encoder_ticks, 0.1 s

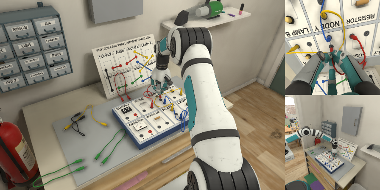R joints 26 58 65 0 57 -52, 675 -296 111, 0 0 -100, 90 45 0, 1, tips 0 -8 147, 12 -5 149, 5 6 146, -7 6 147, -12 -5 149. Torso joints 729. Base. Camera -35 255 811, 66 -41 -63, -52 -85 1
2340,2707,2786,2046,2697,1456,1,0,-8,147,12,-5,149,5,6,146,-7,6,147,-12,-5,149,729,0,0,2048

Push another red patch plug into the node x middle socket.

2340,2707,2787,2047,2696,1456,0,0,-7,146,5,-2,146,-1,1,142,-3,5,145,-6,-2,146,729,0,0,2048
